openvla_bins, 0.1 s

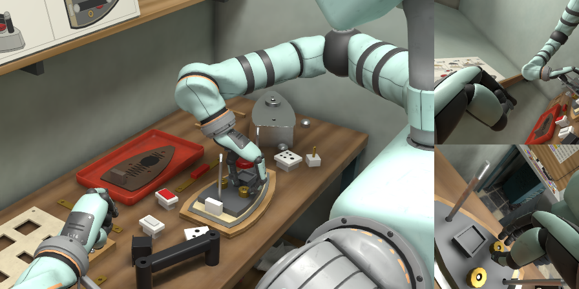R 51 75 1093, -4 88 48, 88 25 -40, 21, tips 14 23 104, 21 56 106, 5 56 105. L -146 95 815, 17 6 98, -14 99 -4, 0, tips 18 -37 67, 15 -39 104, 5 -37 62. Base. Camera 650, 3 -87 -49

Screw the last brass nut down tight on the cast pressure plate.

128 128 128 130 89 106 70 128 128 128 128 128 128 128 128 128 128 128 128 128 128 128 0 128 128 128 128 128 128 128 128 128 128 128 128
